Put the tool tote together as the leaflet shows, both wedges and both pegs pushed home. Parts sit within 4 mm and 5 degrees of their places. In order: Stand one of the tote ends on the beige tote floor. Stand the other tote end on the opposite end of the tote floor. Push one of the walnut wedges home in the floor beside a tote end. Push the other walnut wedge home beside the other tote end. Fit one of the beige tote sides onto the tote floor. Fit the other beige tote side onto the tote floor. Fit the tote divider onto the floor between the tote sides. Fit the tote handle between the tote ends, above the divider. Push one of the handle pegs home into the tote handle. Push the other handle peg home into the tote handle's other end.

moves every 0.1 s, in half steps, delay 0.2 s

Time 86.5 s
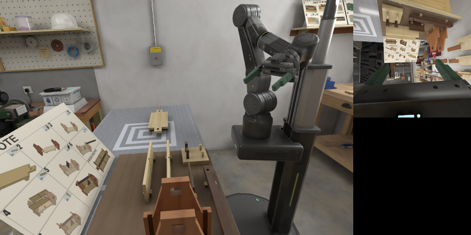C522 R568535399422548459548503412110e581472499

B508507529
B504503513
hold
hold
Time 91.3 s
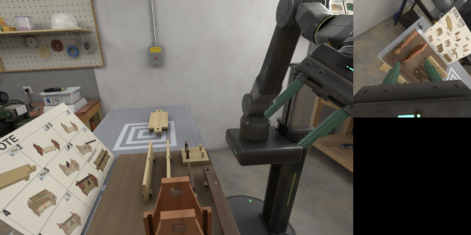C522 R538535314430571491442451564054e592480408

R456518476477528495500
R455518478477528495500
R455520478476530494500
R454520480476530494495
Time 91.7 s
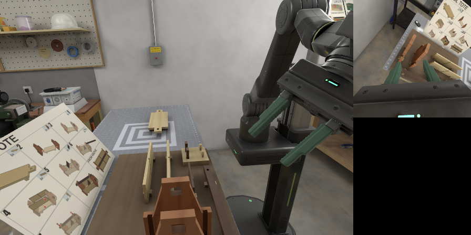C522 R529539308432573494456466583051e588486400

R453520481477528495500
R453522484477528495497
R452524486476530496500
R454522487476528496500
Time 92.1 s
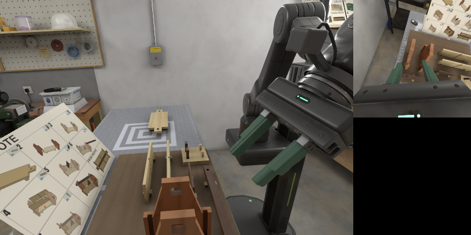C522 R520543304434575496472481594046e584490394

R462518489483522496500
R474510495488516497500
R487504499
R496500502497502501500
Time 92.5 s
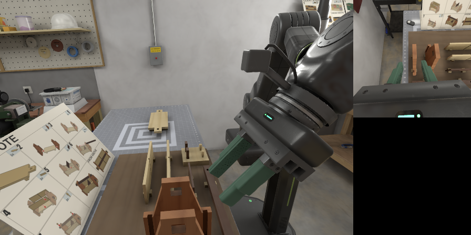C522 R510548301436577497492497600043e579496389

hold
hold
hold
hold
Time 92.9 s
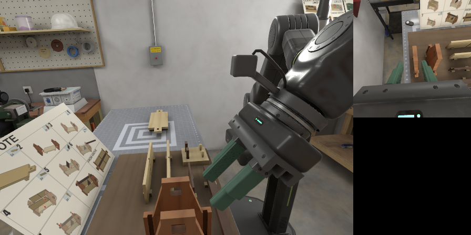C522 R509549300436577497495500600043e578497388

R502498504
R502496504
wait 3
R488508504
R471520508500500500496
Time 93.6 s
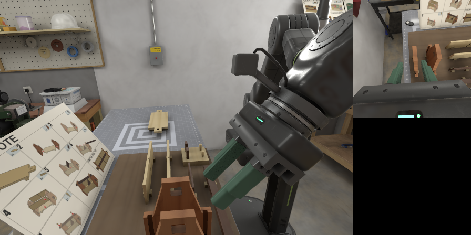C522 R509548300436577497495500600043e578497388

R447538509
R431550510
R441560510
R460564507
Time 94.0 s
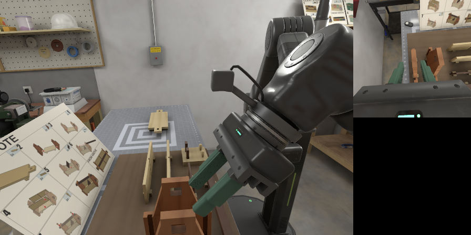C522 R499556302436577497495500600039e573500386

R476564504
R483564501
R490550501
R496532502
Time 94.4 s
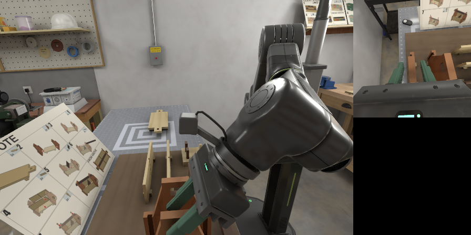C522 R492570302436577497495500600039e569504384

R500514504
hold
R501498503
R502498501500498500461
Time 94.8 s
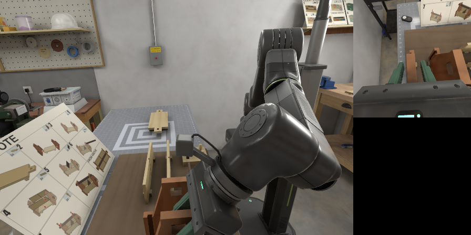C522 R491575302436577497495500600039e568505383

hold
hold
hold
hold
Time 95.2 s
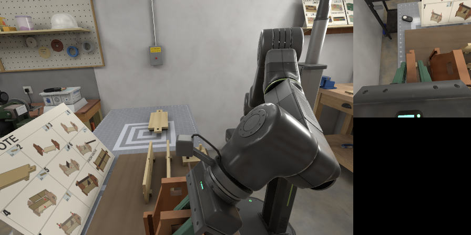C522 R491575302436577497495500600017e568505383

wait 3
R501478503
R501454503
R501420506
R501398506
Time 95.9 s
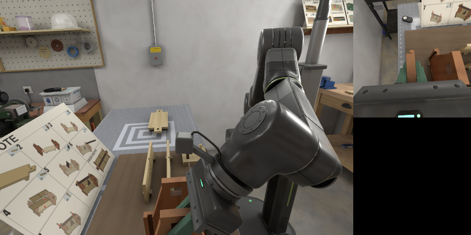C522 R491571302436577497494500600015e568504384

R502386508
R502388508
R501388510
R501388510
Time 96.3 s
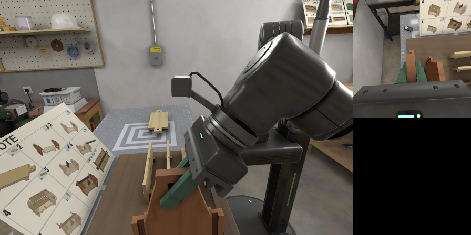C522 R491548303436577497494500600015e569500387

R500390519
R499398531
R496426562
R495458592
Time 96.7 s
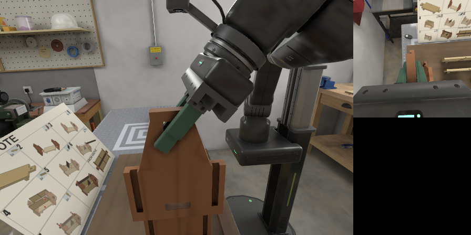C522 R491526307436577497494500600015e570498389

R495480611
R497492612
R493502610
R492506609
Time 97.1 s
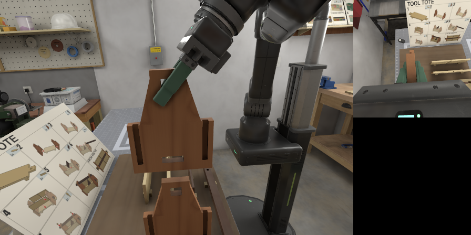C522 R490520328436576496494500600015e573482409

R488510611
R486514610
R486516610
R484516609
